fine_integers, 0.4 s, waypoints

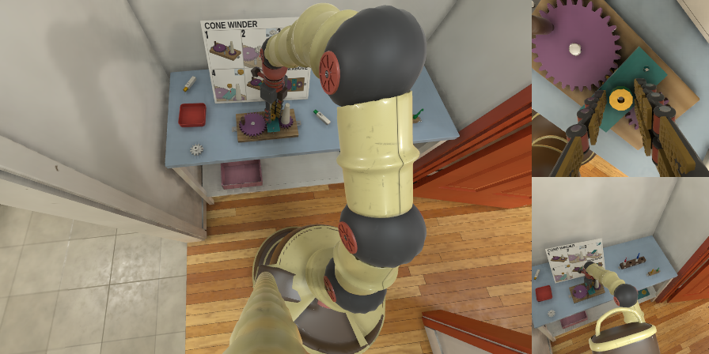R 559 307 75, 0 0 -100, 91 -42 0, 35. Camera 31 208 787, 35 8 -93, 23 -97 0
55926,30718,7507,-26399,-16968,39,3505

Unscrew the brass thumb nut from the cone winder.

56073,30692,7513,-26391,-16980,41,5
